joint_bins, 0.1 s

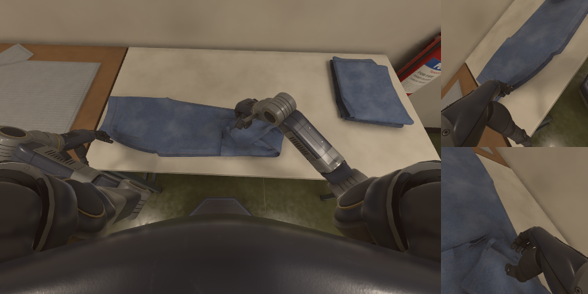R joints 54 36 -87 107 27 -69 16, 460 -89 884, 0 0 -100, 88 47 0, 33, tips 15 22 124, 21 71 125, 4 70 125, -13 72 122, -28 74 109. L joints 44 21 19 96 23 -111 -75, 326 460 879, -14 5 -99, -91 38 15, 96, tips 15 12 123, 21 -106 124, 4 -106 125, -13 -107 122, -28 -104 102. Torso joints 621. Base. Head 0 66. Camera 92 1 1458, 41 0 -91, 0 -100 0

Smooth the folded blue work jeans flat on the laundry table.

130 127 126 127 127 130 127 88 128 128 128 128 128 128 128 128 128 128 128 128 128 128 128 128 128 128 128 128 128 128 255 128 128 128 128 128 128 128 128 128 128 128 128 128 128 128 128 128 128 128 128 128
